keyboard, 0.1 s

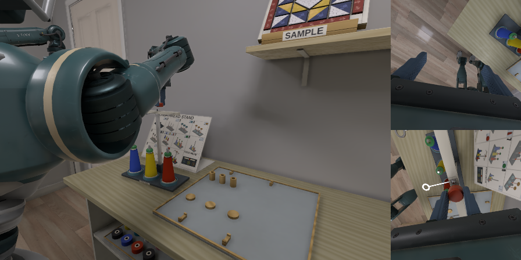R -161 66 857, -2 100 0, 51 0 86, 29. L -580 -14 850, 0 100 0, 98 0 -20, 110. Base. Camera 1217, 0 22 98, 100 1 0

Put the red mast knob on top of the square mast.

R> a3 f2 w2 x29
